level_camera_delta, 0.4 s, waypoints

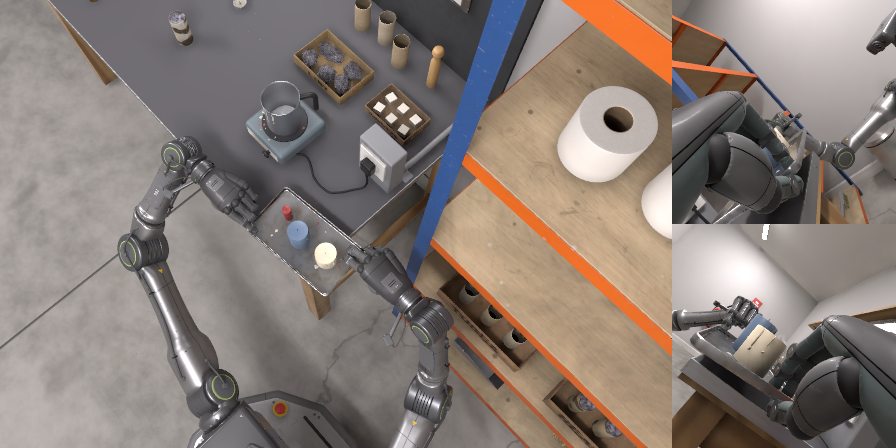R 12 1403 420, -48 63 61, -49 -77 41, 9, tips 18 38 148, 28 64 148, 8 65 149, -12 51 66, -26 50 61. L -233 1401 502, 58 71 -40, -47 70 54, 2, tips 20 -38 148, 21 -62 148, 8 -53 75, -12 -51 67, -27 -50 61. Camera 1448, -2 94 34, 100 2 0

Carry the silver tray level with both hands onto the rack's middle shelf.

R499393501499500499491t506531488i497487494m500495498r500500500l501500500 L499393499501500501498t501468487i503522489m500500500r500500500l500500500
